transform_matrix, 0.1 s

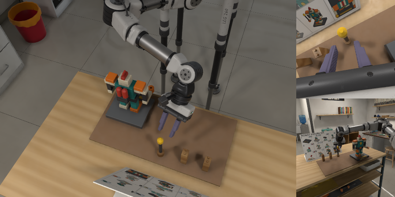R 816 118 133, 56 -14 -82, -24 -97 0, 36. Base. Camera 1264 283 1025, -51 -26 -82, -39 92 -5
matrix: 0.795 -0.244 0.555 0.816 -0.202 -0.970 -0.137 0.118 0.572 -0.003 -0.820 0.133; gripper: 0.036
base: 0.000 0.000 0.000

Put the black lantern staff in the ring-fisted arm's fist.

matrix: 0.795 -0.245 0.555 0.818 -0.203 -0.969 -0.137 0.117 0.572 -0.004 -0.820 0.130
